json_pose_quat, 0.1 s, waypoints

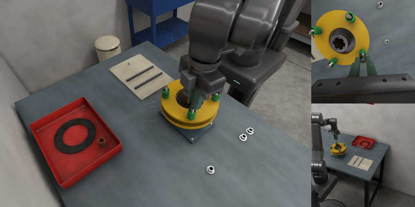R 550 112 190, 0 0 -100, 22 97 0, 16. Base. Camera 843 299 581, -41 -49 -77, -76 65 -1
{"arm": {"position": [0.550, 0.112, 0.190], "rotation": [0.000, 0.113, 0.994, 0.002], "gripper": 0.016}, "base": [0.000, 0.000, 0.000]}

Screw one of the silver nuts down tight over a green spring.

{"arm": {"position": [0.550, 0.110, 0.187], "rotation": [-0.001, 0.088, 0.996, 0.001], "gripper": 0.008}}
